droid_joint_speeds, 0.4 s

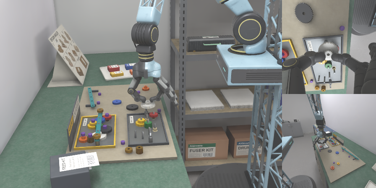R joints 7 33 40 130 -40 31 -115, 488 222 88, -2 0 -100, -100 0 2, 13, tips 0 -21 158, 30 110 168, 0 16 160, -30 110 168. Torso joints 522. Base. Camera 406 1512 639, 8 -92 -37, -100 -7 -3

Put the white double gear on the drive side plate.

[-0.52, 0.17, -0.02, -0.31, 0.02, 0.18, 0.38, 1.00, 0.000, 0.000, 0.000, 0.000, 0.000, 0.000, 0.000, 0.000, 0.000, 0.000, 0.000, 0.000, 0.000, 0.000, 0.000, 0.000]
